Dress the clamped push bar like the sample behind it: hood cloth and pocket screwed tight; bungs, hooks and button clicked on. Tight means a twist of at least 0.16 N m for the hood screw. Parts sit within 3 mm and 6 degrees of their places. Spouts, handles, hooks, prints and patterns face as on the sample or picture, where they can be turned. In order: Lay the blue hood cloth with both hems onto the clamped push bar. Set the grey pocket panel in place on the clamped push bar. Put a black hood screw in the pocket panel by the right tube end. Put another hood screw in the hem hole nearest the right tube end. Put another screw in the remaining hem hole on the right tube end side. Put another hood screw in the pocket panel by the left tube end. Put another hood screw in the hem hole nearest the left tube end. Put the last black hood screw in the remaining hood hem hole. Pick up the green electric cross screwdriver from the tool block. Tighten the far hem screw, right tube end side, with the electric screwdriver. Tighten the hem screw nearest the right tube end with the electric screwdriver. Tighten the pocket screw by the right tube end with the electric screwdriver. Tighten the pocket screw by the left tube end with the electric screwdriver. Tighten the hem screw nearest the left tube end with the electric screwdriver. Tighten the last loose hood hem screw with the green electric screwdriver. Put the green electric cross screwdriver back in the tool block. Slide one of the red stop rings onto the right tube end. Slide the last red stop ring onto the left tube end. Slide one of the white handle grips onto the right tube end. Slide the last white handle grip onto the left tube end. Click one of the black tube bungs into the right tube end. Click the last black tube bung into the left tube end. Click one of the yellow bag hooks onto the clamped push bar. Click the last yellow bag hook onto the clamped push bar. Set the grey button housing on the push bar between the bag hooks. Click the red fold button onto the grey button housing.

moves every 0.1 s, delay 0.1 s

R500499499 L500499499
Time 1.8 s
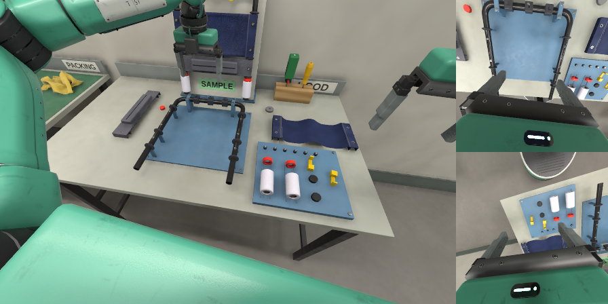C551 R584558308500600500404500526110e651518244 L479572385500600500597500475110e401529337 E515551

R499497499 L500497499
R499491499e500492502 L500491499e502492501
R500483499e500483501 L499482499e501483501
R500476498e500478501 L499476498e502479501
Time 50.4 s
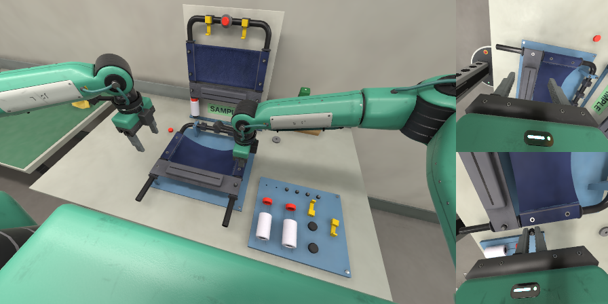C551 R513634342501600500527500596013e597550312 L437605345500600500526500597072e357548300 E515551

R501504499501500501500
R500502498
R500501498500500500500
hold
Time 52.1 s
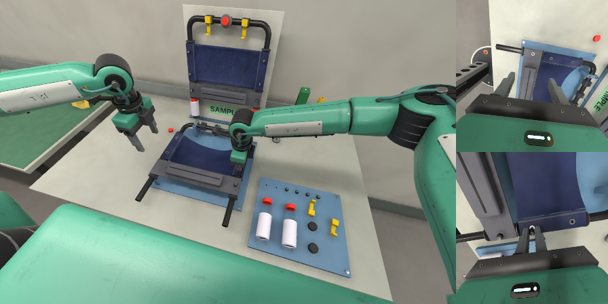C551 R512642343500600500527500596013e595555313 L437605345500600500526500597072e356548300 E515551

R504501497
R504502498
R502502499
R501502499
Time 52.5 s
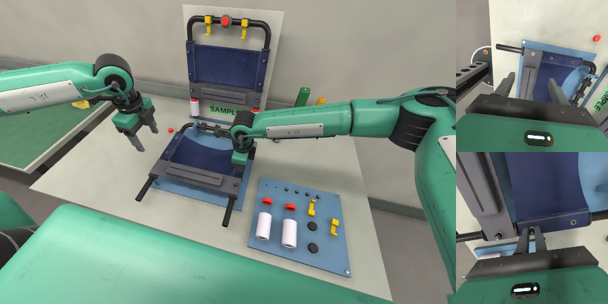C551 R513642342500600500527500596013e596555313 L437605345500600500526500597072e356548300 E515551

R501501499
R501501499
hold
hold
R501500499500500500514
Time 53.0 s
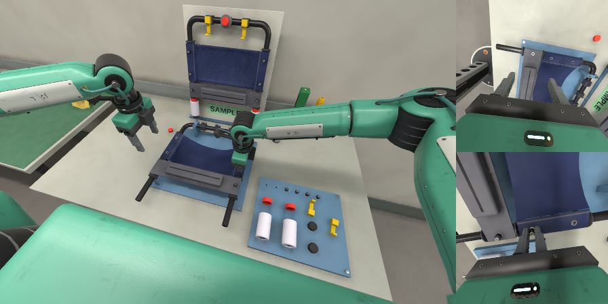C551 R513643343500600500527500596013e596555313 L437605345500600500526500597072e356548300 E515551

hold
R501499499
hold
hold
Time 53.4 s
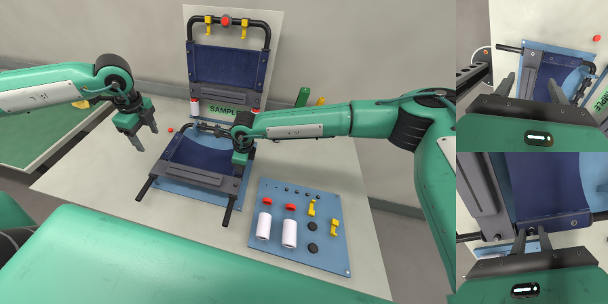C551 R513643343500600500527500596027e596555312 L437605345500600500526500597072e356548300 E515551

hold
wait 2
R501489498
R504480497
R516481494
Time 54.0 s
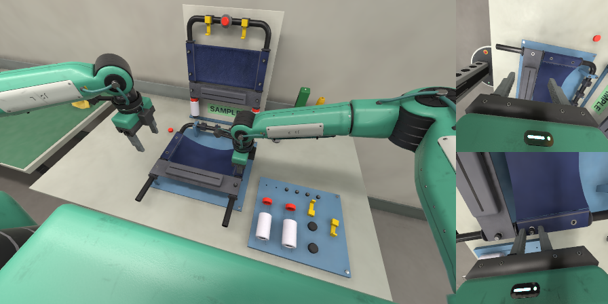C551 R513641342500600500527500596027e597554312 L437605345500600500526500597072e356548300 E515551

R530488491
R540500488
R544511487e534499483
R545516486e535502481
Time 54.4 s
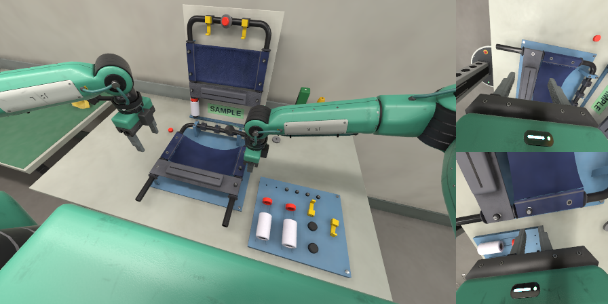C551 R527637339500600500527500596027e612550306 L437605345500600500526500597072e356548300 E515551

R545515486
R545516486
R544515486
R538513488
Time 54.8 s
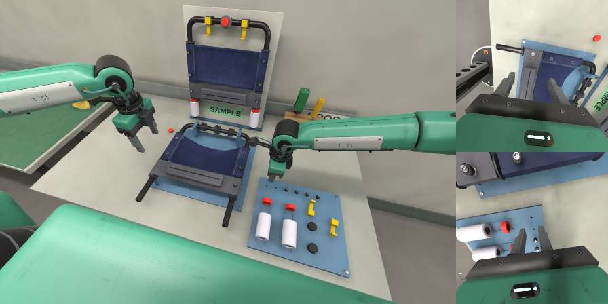C551 R544644334499600500527500596027e624553298 L437605345500600500526500597072e356548300 E515551

R531511490
R521510493
R513509495
R507507497e502501498
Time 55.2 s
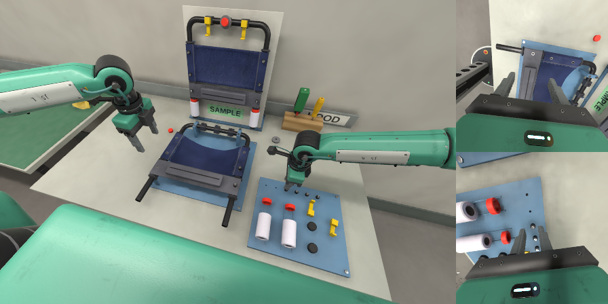C551 R557650330499600500527500596027e633555290 L437605345500600500526500597072e356548300 E515551

R503505499
R500503499
R500501499
hold
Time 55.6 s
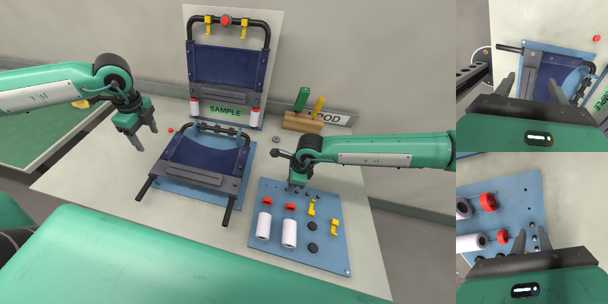C551 R559652329499600500527500596027e634555289 L437605345500600500526500597072e356548300 E515551

R501500499
hold
hold
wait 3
R500508500
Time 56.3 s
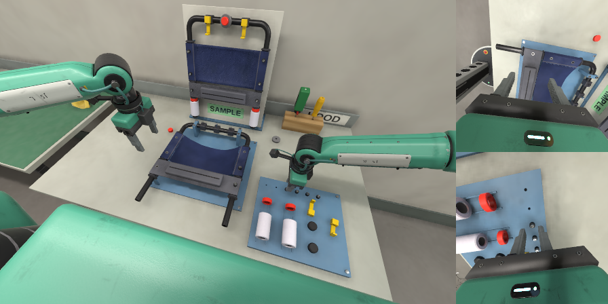C551 R559652329500600500527500596027e634555289 L437605345500600500526500597072e356548300 E515551

R500517500501500499500
R500519499
R501516499500500500500
R501509499
